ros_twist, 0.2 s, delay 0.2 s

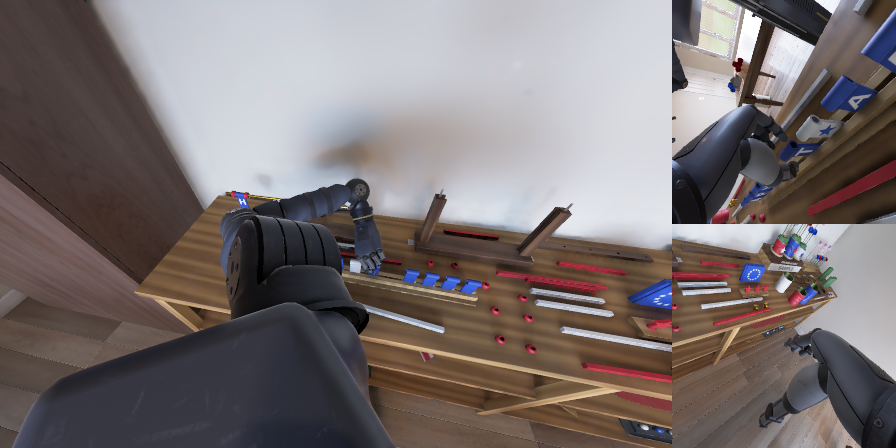R 510 -201 1177, 0 0 -100, 100 0 0, 96, tips 15 -12 123, 21 106 124, 4 106 125, -13 107 122, -28 104 102. L 314 395 923, 40 -25 -88, 53 85 0, 19, tips 15 -23 124, 15 -71 125, 6 -44 74, -10 -41 66, -22 -39 59. Base. Head 70 46. Camera 78 76 1487, 24 65 -72, 94 -34 0

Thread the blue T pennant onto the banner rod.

right_twist: {linear: {x: 0.000, y: 0.000, z: 0.000}, angular: {x: 0.00, y: 0.00, z: 0.00}}
right_gripper: {position: 0.096}
right_thumb: {thumb_x: 0.000, thumb_y: 0.000, thumb_z: 0.000}
right_index: {index_x: 0.000, index_y: 0.000, index_z: 0.000}
right_middle: {middle_x: 0.000, middle_y: 0.000, middle_z: 0.000}
right_ring: {ring_x: 0.000, ring_y: 0.000, ring_z: 0.000}
right_little: {little_x: 0.000, little_y: 0.000, little_z: 0.000}
left_twist: {linear: {x: 0.003, y: 0.000, z: -0.003}, angular: {x: 0.00, y: 0.00, z: 0.00}}
left_gripper: {position: 0.011}
left_thumb: {thumb_x: 0.001, thumb_y: -0.009, thumb_z: 0.000}
left_index: {index_x: 0.000, index_y: 0.010, index_z: 0.000}
left_middle: {middle_x: 0.000, middle_y: 0.000, middle_z: 0.000}
left_ring: {ring_x: 0.000, ring_y: 0.000, ring_z: 0.000}
left_little: {little_x: 0.000, little_y: 0.000, little_z: 0.000}
cmd_vel: {linear: {x: 0.000, y: 0.000}, angular: {z: 0.00}}
head: {pan: 0.00, tilt: 0.00}
